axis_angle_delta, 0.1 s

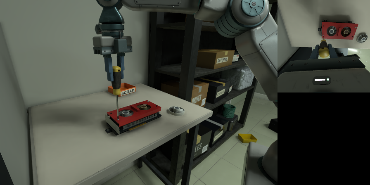R 572 245 216, -1 -1 -100, -13 -99 1, 31. Base. Camera 228 559 332, 58 -74 -35, -78 -62 0

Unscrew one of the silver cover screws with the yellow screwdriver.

position: 0.1 0.1 -0.2; rotation: 0.03 0.02 1.00 24.5; gripper: 0.0
base: 0.0 0.0 0.0
